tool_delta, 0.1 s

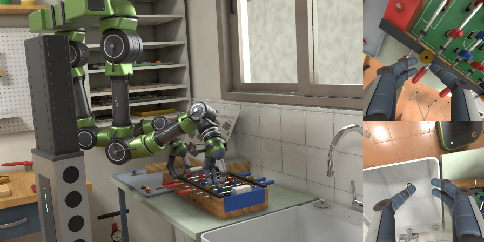R 90 391 1311, 0 100 0, -40 0 91, 31, tips 0 -24 145, 12 24 146, -12 24 146. L -40 471 1734, 2 100 -2, 84 -3 -54, 25, tips 0 22 145, 12 -20 147, -12 -19 146. Base. Camera 589, -1 13 99, 100 7 0

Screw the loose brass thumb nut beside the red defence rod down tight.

R501500500500500500501t500500500i500500500m500499500 L531511500500500500499t500499499i500500500m500500500 B500500500
